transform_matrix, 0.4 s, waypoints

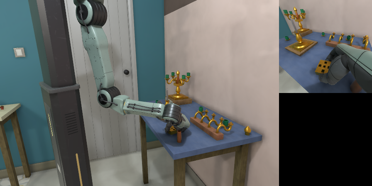R 386 -227 20, 10 61 -79, 99 -17 -1, 31, tips 18 21 148, 19 90 150, 8 52 80, -13 49 72. Base. Camera -294 -857 470, 58 78 -25, 80 -60 -5
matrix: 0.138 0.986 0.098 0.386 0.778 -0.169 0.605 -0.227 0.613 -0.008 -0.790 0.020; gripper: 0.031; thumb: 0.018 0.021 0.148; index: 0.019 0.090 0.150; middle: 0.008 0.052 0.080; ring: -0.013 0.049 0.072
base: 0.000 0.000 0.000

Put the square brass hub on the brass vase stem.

matrix: 0.159 0.981 0.114 0.412 0.775 -0.195 0.601 -0.201 0.611 -0.007 -0.791 0.083; gripper: 0.016; thumb: 0.024 0.060 0.137; index: 0.025 0.051 0.138; middle: 0.008 0.053 0.076; ring: -0.013 0.051 0.068
